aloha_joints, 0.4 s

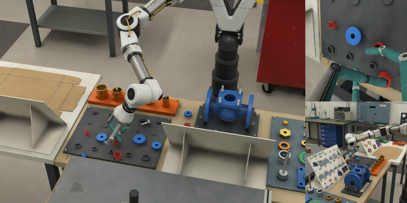R joints 74 38 -93 73 56 -90 -27, 684 -431 57, 4 -50 -87, 40 80 -44, 61, tips 0 54 154, 25 14 199, -25 14 200. Torso joints 387. Base. Camera 2001 115 1445, -74 -19 -65, -24 97 -2
[1.299, 0.665, -1.628, 1.271, 0.970, -1.573, -0.468, 0.35, 0.000, 0.054, 0.154, 0.025, 0.014, 0.199, -0.025, 0.014, 0.200, 0.387, 0.000, 0.000, 0.000]

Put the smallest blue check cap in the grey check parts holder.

[1.262, 0.735, -1.535, 1.272, 0.969, -1.446, -0.295, 0.35, 0.000, 0.053, 0.154, 0.024, 0.014, 0.200, -0.025, 0.014, 0.200, 0.387, 0.000, 0.000, 0.000]
